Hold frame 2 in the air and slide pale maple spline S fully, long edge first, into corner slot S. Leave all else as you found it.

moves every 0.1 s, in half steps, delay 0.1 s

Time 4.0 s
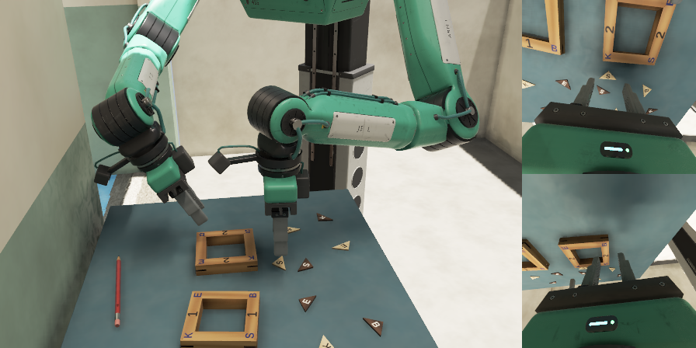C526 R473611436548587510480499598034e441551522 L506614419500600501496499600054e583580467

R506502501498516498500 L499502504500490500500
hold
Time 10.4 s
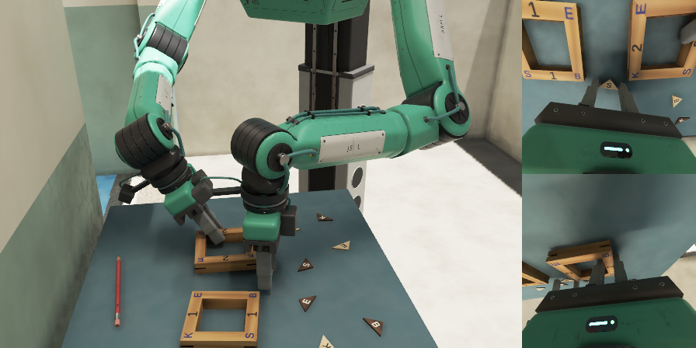C526 R480621436550586505491499600017e445557525 L501620407500600500516500599039e576576460

R502468502 L541460544500542500500e561486493
R500468502 L537466545500554500500
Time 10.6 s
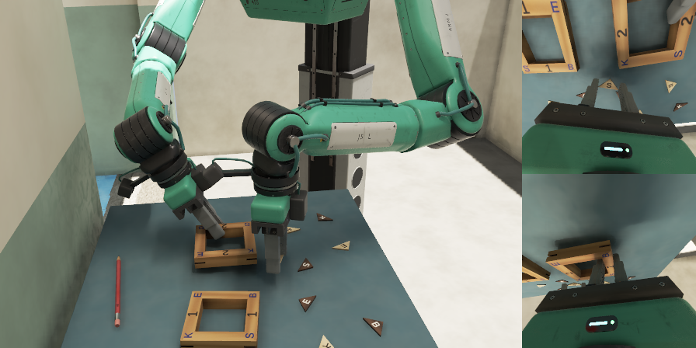C526 R480618436550587505491500600017e444557525 L506616411500600499528501596039e582576461

R499468504 L534472549502560500500
R499468504 L531476552502562500500
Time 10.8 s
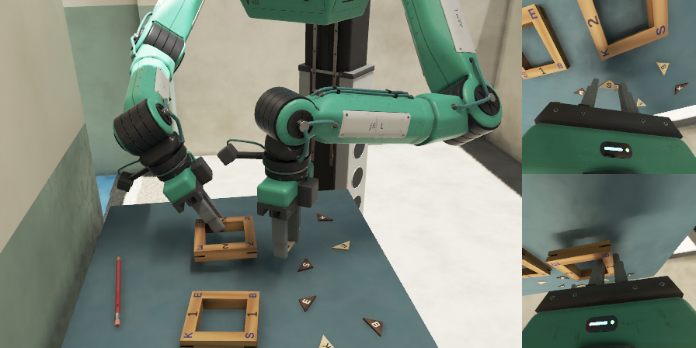C526 R480615436550587505491499600017e443557525 L510613416500600499548501588039e589574460

R499468504 L526478557500562500500
R500466502 L520478558500562500500
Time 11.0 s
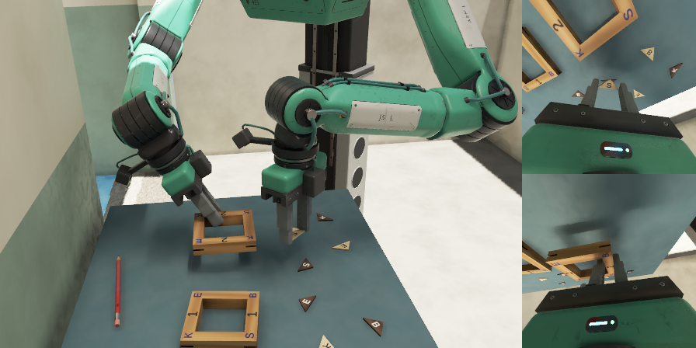C526 R480612436550587505491499600017e441557526 L513610421500600499567501575039e595572460

R500468502 L512482556502560498500
R500470502 L504484554502560498500
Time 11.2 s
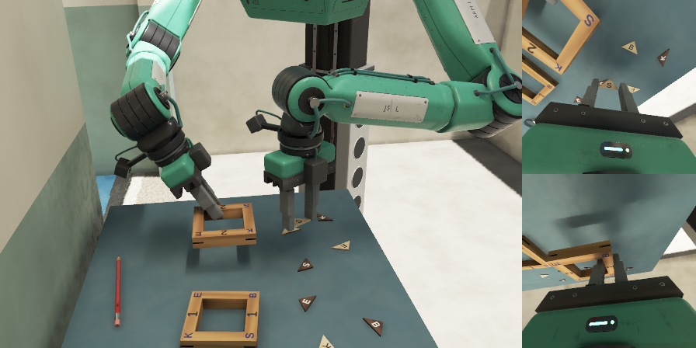C526 R480608436550586505491499600017e440556526 L515608427500600499582501558039e600570459

R499478504 L496486552500562500500
R499486504 L488486551500560500500
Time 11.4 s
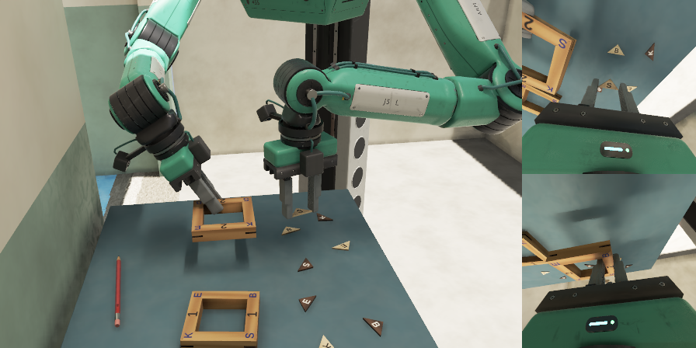C526 R480606436550587505491499600017e439556526 L515607433500600500592500538039e602568458

L479488547500560500500
R500496502 L472490541500560500500
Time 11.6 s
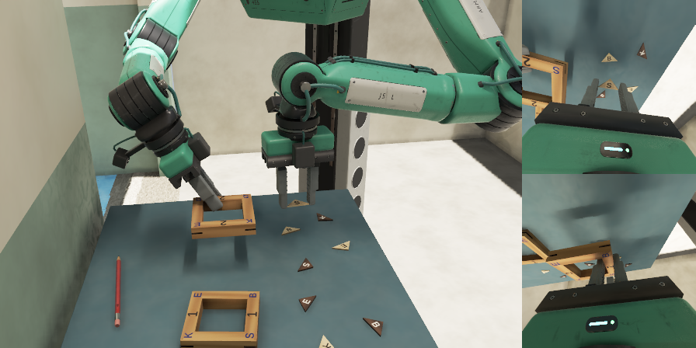C526 R480605436550586505491499600017e439555526 L514606438500600500599500516039e603566457

L465492535500562500500
L461492526500560500500
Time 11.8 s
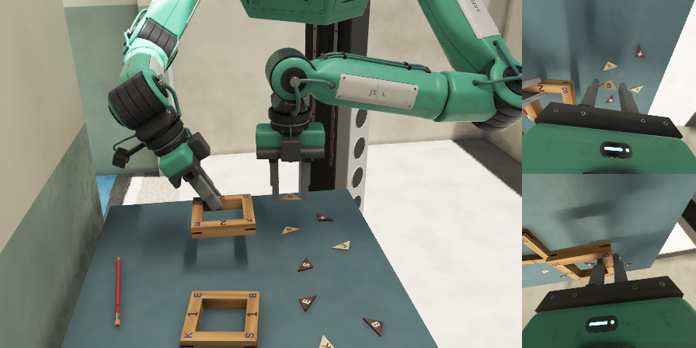C526 R480605436550586505491499600017e439555526 L511605442500600500600500493039e601566456

R501498504 L457492517500560500500
L457494509500560500500
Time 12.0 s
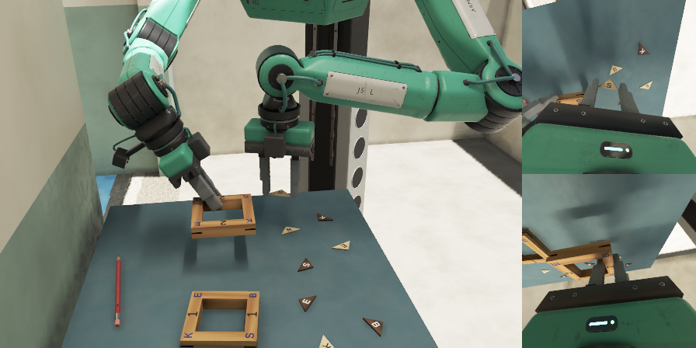C526 R480605436550586505491499600017e439555525 L507605444500600500596500471039e598565454

L459496501500556500500
L464496494500550500500
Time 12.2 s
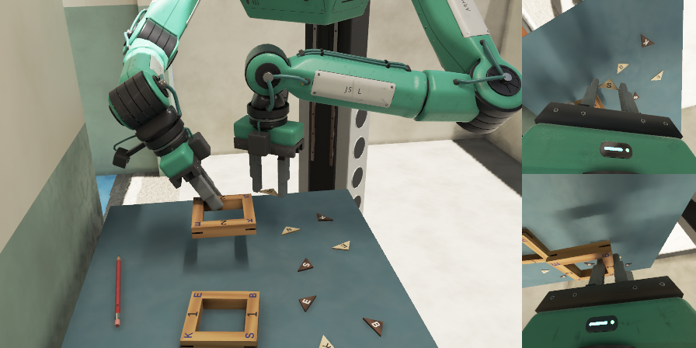C526 R480605436550586505491499600017e439555526 L502604445500600500587500451039e594564451

L477496493500530500500
L487498495
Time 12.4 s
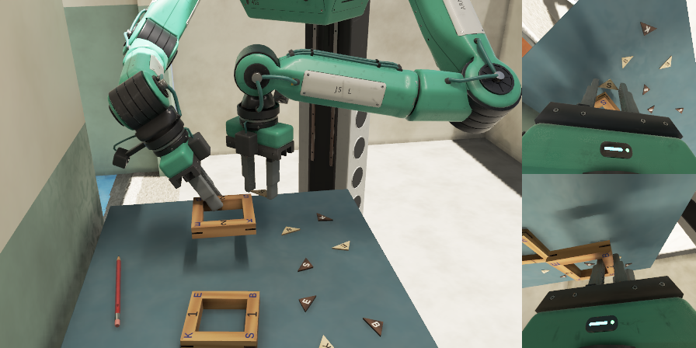C526 R480605436550586505491499600017e439555526 L499604444501600500578499437039e590563449

L495498497
L498496500500500502500
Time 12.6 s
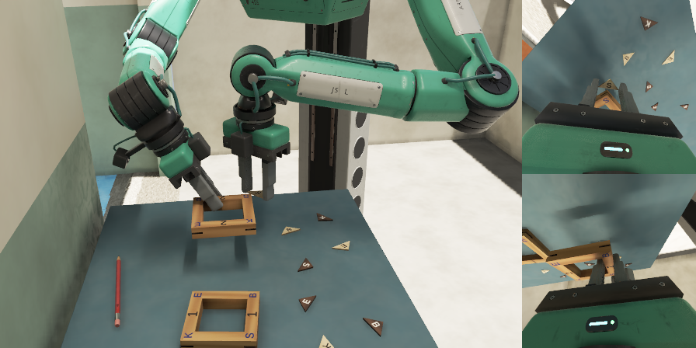C526 R480605436550586505491499600017e439555526 L498604443501600500577500436039e588563449

hold
hold
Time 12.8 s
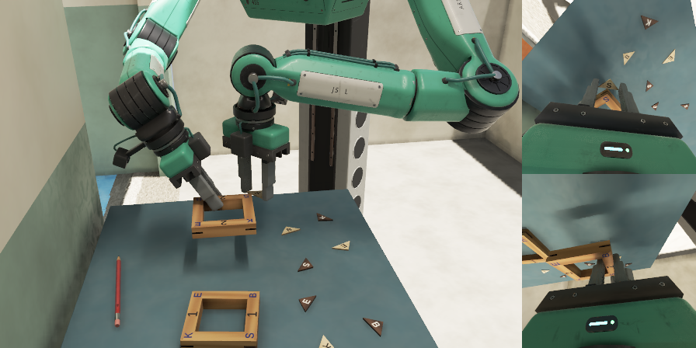C526 R480605436550586505491499600017e439555526 L498604443500600500577500436039e588563449

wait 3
L496500501498498500500
L492502498
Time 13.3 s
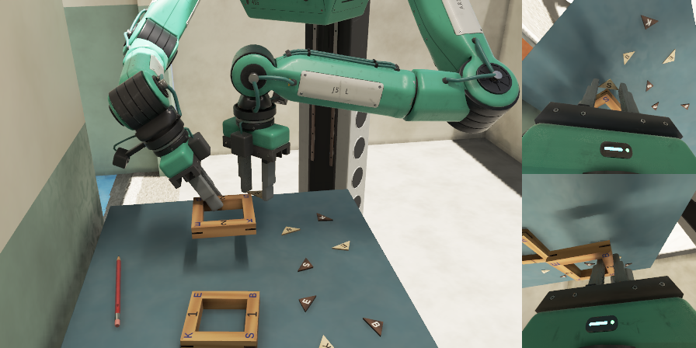C526 R480605436550586505491499600017e439555526 L498604443500600500577500436039e589563449

L493502496
L495500497
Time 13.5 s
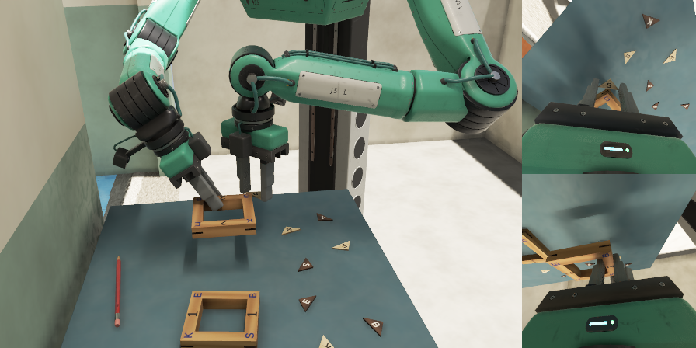C526 R480605436550586505491499600017e439555526 L497605442500600499577500436039e588563449

L498498498
L498498500
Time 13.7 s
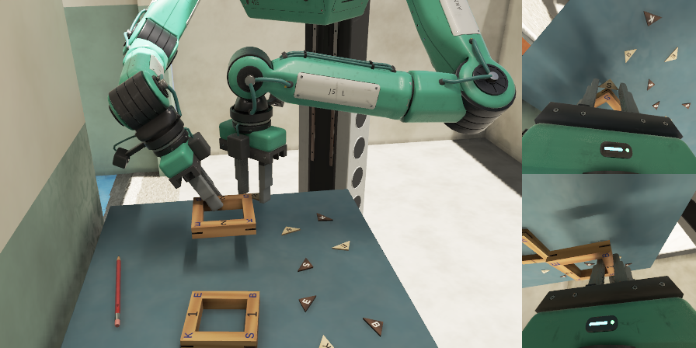C526 R480605436550586505491499600017e439555526 L496605441500600499577500436039e587563448

L500500502
hold
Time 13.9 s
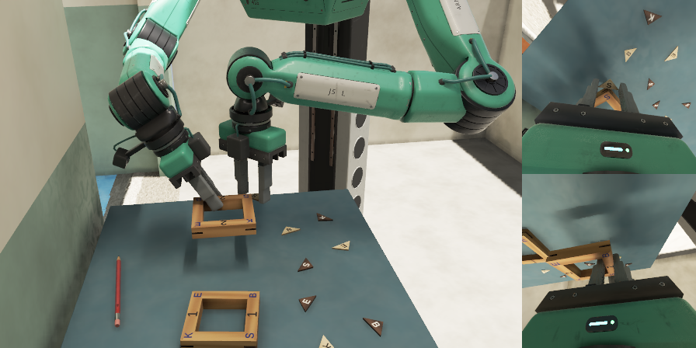C526 R480605436550586505491499600017e439555526 L496605441500600499577500436039e587563448

L500500502
L500502502
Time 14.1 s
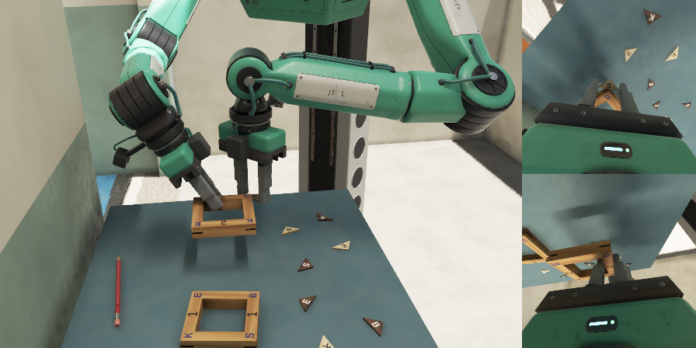C526 R480605436550587505491499600017e439555526 L496605441500600499577500436039e587563448

hold
hold
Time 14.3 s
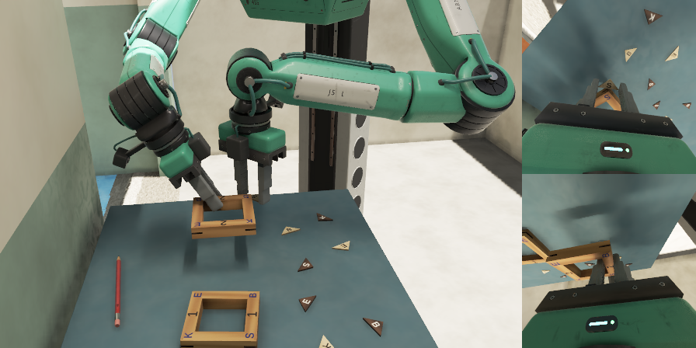C526 R480605436550587505491499600017e439555526 L496605441500600499577500436039e587563448

R499496504498500498500 L500500502
L500498502
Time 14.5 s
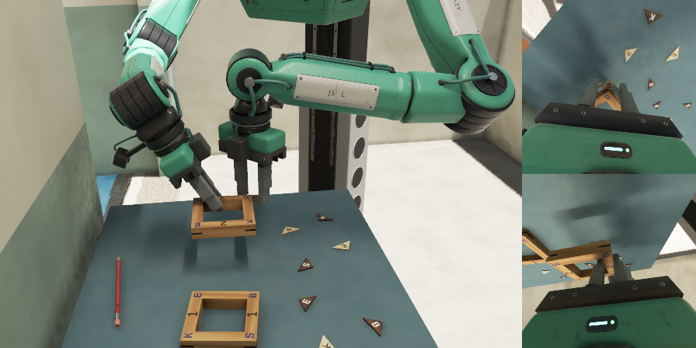C526 R480605436549587505491499600017e439555526 L496605441500600499577500436039e587563449

L498498500
R502496502 L498496500
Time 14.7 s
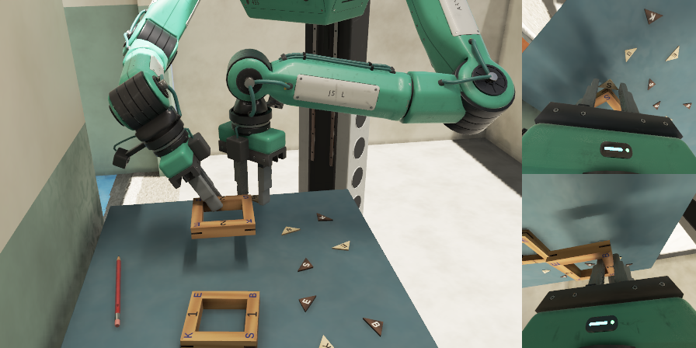C526 R480605436550586504491500600017e439556526 L496606441500600499577500436039e587563449

hold
L498496502
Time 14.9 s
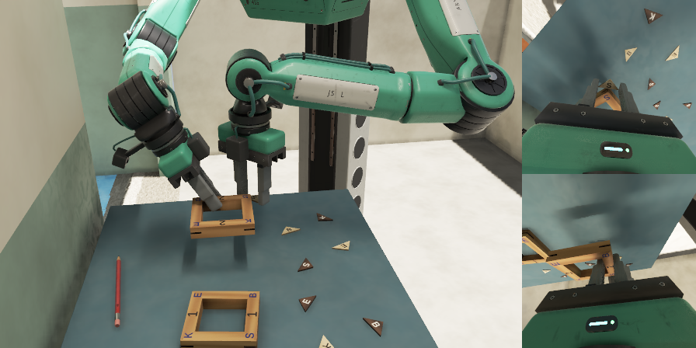C526 R480605436550586504492500600017e439556526 L496605441500600499577500436039e587563448

L498496502
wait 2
L500496502
L499496504
L499496504
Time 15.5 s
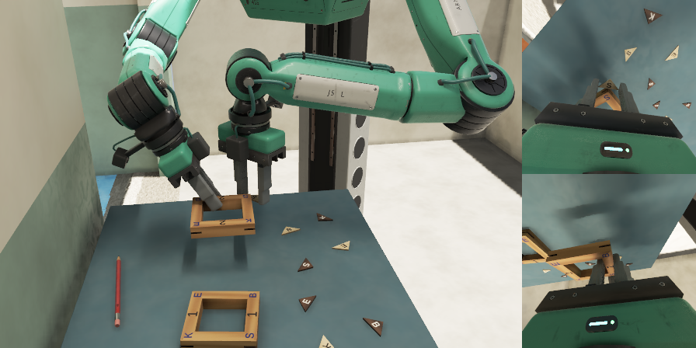C526 R480605436550586504491500600017e439556526 L496605441500600499577500436039e587563448

hold
L500496502
hold
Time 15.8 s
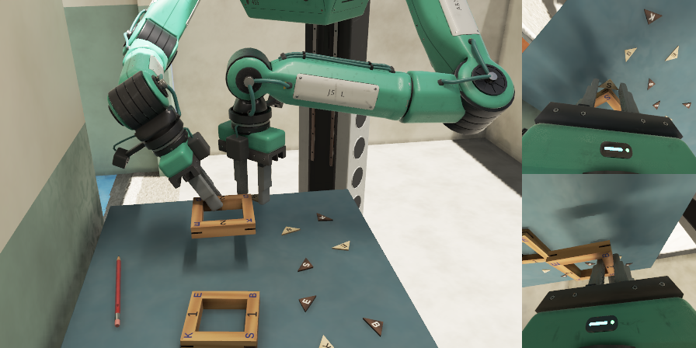C526 R480605436550586504491500600017e439556526 L496605441500600499577500436039e587563448

L500496502
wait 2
L500498502
L498498502
L498500502
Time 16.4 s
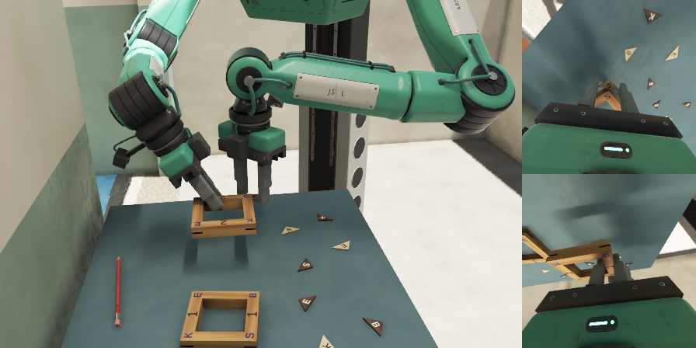C526 R480605436550586505491500600017e439556526 L496605441500600499577500436039e587563448

hold
hold
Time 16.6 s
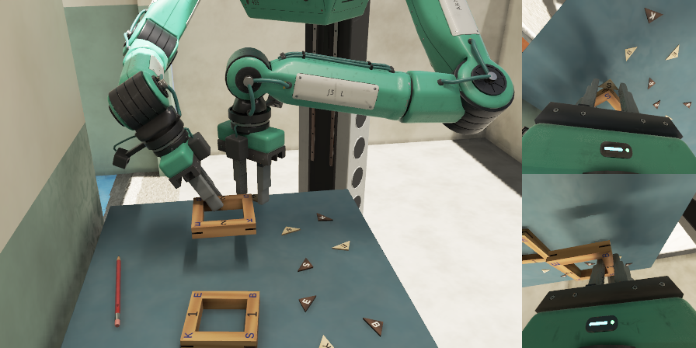C526 R480605436550586504491500600017e439556526 L495605441500600499577500436039e586563448

hold
L498498500
L495498497
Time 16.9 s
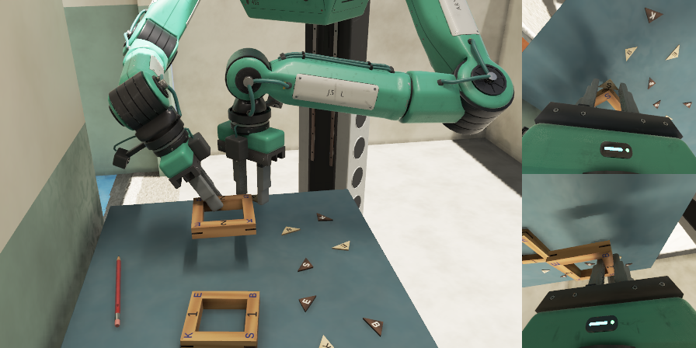C526 R480605436550586504491500600017e439556526 L495605441500600499577500436039e586563448

L493498494
L493498494
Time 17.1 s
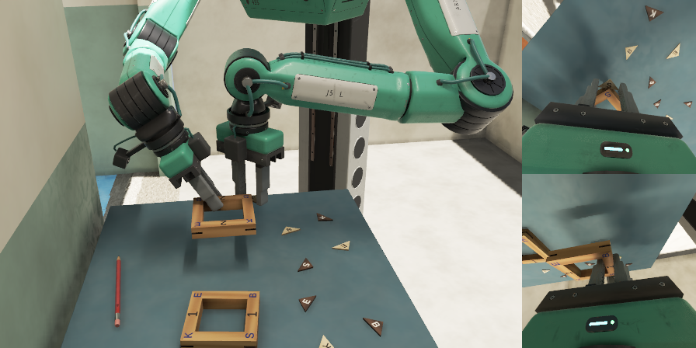C526 R480605436550586504491500600017e439556526 L495605440500600499577500436039e586563448

L495498497
L496498499
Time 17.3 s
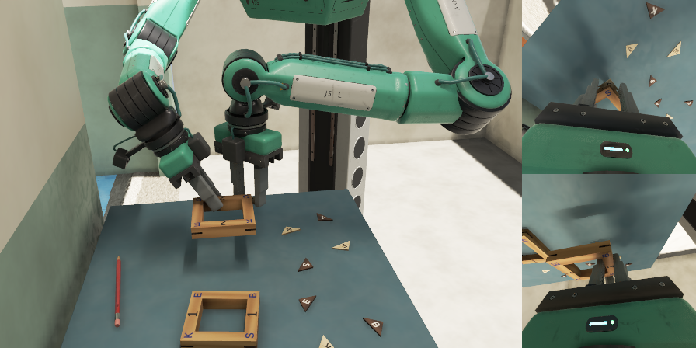C526 R480605436550586504491500600017e439556526 L494605439500600499577500436039e585563448

hold
hold
hold
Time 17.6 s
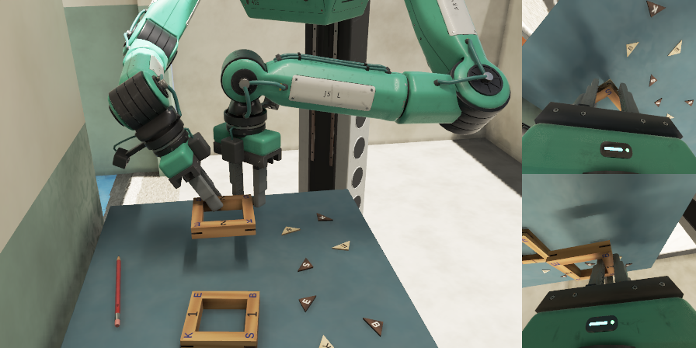C526 R480605436550586504491500600017e439556526 L494605439500600499577500436039e585563448

L498498500
hold
L496498499
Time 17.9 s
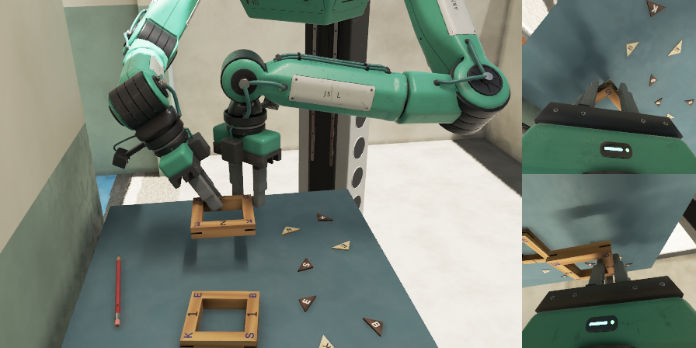C526 R480605436550587504491500600017e439556526 L494605439500600499577500436039e585563448

hold
hold
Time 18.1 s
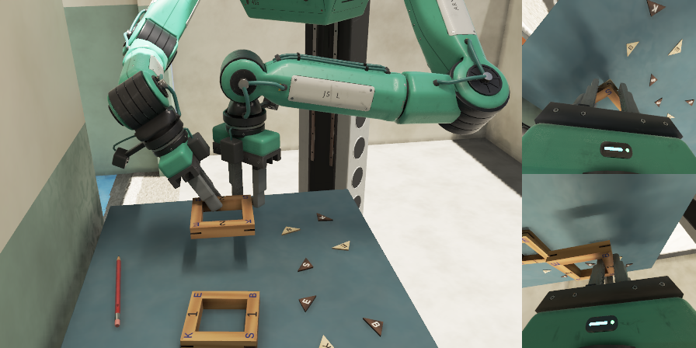C526 R480605435550587504492500600017e439556526 L494605438500600500577500436039e584563448

hold
L500498502
L502498502498498500511
hold
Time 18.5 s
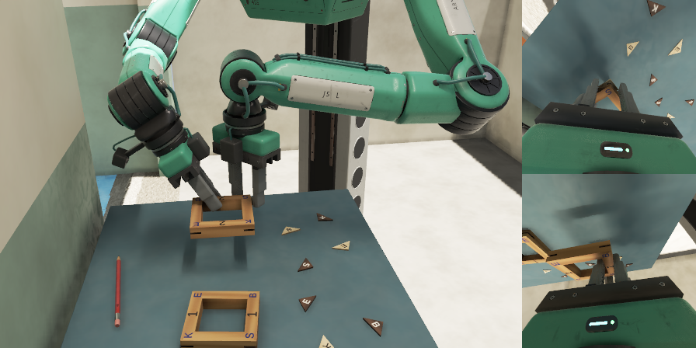C526 R480605436550587504491500600017e439556526 L494605439500600499577500436039e584563448

hold
hold
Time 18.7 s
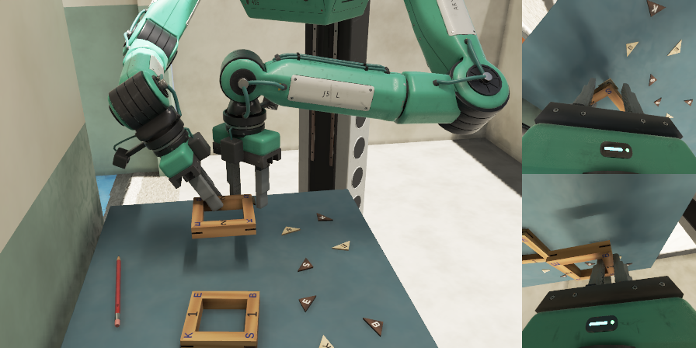C526 R480605436550586505491500600017e439556526 L494605438500600499578499437050e584563448

L501498504
L506496510
R499498504 L512492517
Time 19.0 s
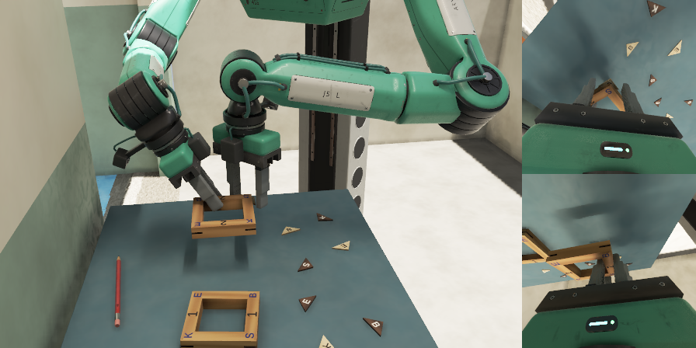C526 R480605436550586505491500600017e439556526 L494605439500600499578499437050e584563448

R499506504 L521480532e521492499
R499516504e515504497 L531468542
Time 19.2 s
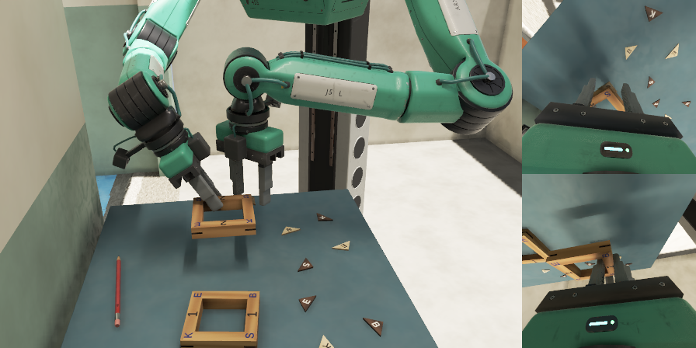C526 R480605436550586505491500600017e439556526 L496604441500600499578499437050e586563448

R501532504 L535458543
R501546504 L532452540e525480489
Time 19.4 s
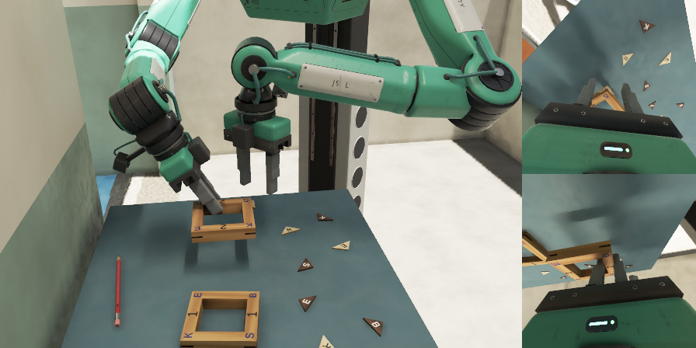C526 R480608436550586505491500600017e440556526 L499601445500600499578499437050e589562448

R500554502 L522460530e519472482
R498552502 L514474520e512476482
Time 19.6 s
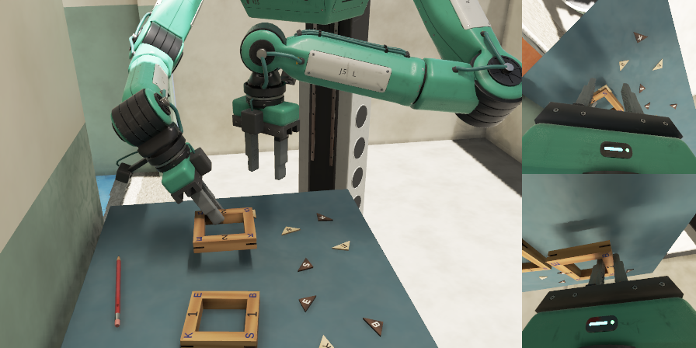C526 R480613436550586505491500600017e442557526 L503596449500600498578499437050e592560447

R499540504 Le504488491
R499528504 L501494504
